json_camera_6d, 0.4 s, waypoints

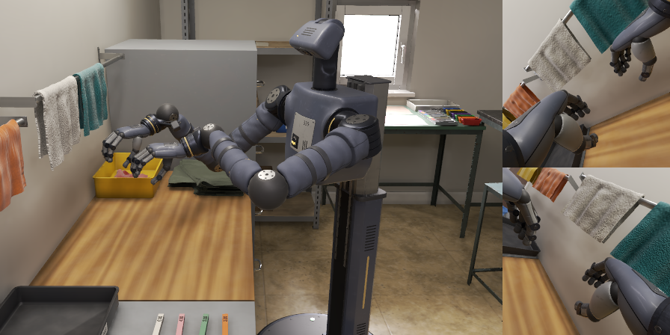R -411 -21 1517, -40 92 -1, -67 -30 -68, 42, tips 15 18 124, 21 75 125, 4 75 125, -12 75 122, -27 77 109. L -301 24 1400, -53 83 16, 82 45 36, 42, tips 15 -19 124, 21 -75 126, 4 -75 125, -12 -75 122, -28 -77 109. Base. Camera 731, 1 -94 -33
{"right": {"position": [-0.411, -0.021, 1.517], "rotation": [0.629, 0.265, -0.731, -0.667, -0.298, -0.682], "gripper": 0.042, "thumb": [0.015, 0.018, 0.124], "index": [0.021, 0.075, 0.125], "middle": [0.004, 0.075, 0.125], "ring": [-0.012, 0.075, 0.122], "little": [-0.027, 0.077, 0.109]}, "left": {"position": [-0.301, 0.024, 1.400], "rotation": [-0.229, -0.323, 0.918, 0.819, 0.446, 0.361], "gripper": 0.042, "thumb": [0.015, -0.019, 0.124], "index": [0.021, -0.075, 0.126], "middle": [0.004, -0.075, 0.125], "ring": [-0.012, -0.075, 0.122], "little": [-0.028, -0.077, 0.109]}, "base": [0.000, 0.000, 0.000]}

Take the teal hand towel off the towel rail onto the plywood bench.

{"right": {"position": [-0.409, -0.054, 1.506], "rotation": [0.629, 0.266, -0.731, -0.667, -0.299, -0.682], "gripper": 0.042, "thumb": [0.015, 0.019, 0.124], "index": [0.021, 0.075, 0.125], "middle": [0.004, 0.075, 0.125], "ring": [-0.012, 0.075, 0.122], "little": [-0.027, 0.078, 0.109]}, "left": {"position": [-0.301, -0.010, 1.389], "rotation": [-0.229, -0.324, 0.918, 0.818, 0.447, 0.362], "gripper": 0.042, "thumb": [0.015, -0.018, 0.124], "index": [0.021, -0.075, 0.126], "middle": [0.004, -0.075, 0.125], "ring": [-0.012, -0.075, 0.122], "little": [-0.028, -0.077, 0.109]}, "base": [0.000, 0.000, 0.000]}
